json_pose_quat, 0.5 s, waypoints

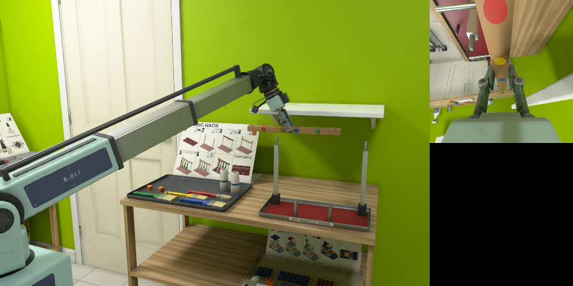R 969 -461 1112, 15 -44 -89, 99 7 13, 25. Base. Camera -462 -796 1337, 89 41 -19, 41 -91 -2
{"arm": {"position": [0.969, -0.461, 1.112], "rotation": [0.210, 0.673, 0.701, -0.109], "gripper": 0.025}, "base": [0.000, 0.000, 0.000]}

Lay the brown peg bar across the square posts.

{"arm": {"position": [0.929, -0.567, 1.116], "rotation": [0.168, 0.681, 0.695, -0.158], "gripper": 0.011}}
